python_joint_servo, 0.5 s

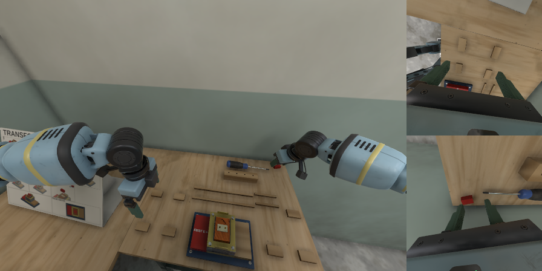R joints 98 52 -89 85 69 -57 30, 624 -343 56, 40 5 -91, -15 99 -1, 47. L joints 110 44 -93 118 85 -87 -24, 426 175 132, 0 0 -100, 99 -15 0, 106. Torso joints 440. Head 0 38. Camera 182 0 564, 79 0 -62, 0 -100 0
right.servo_j([1.704, 0.906, -1.559, 1.478, 1.212, -0.991, 0.520])
right.gripper.move(0.047)
left.servo_j([1.916, 0.766, -1.618, 2.062, 1.491, -1.517, -0.426])
left.gripper.move(0.106)
torso.move(0.440)
head.move(0.000, 0.665)

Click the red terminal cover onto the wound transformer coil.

right.servo_j([1.686, 0.914, -1.552, 1.445, 1.197, -0.972, 0.542])
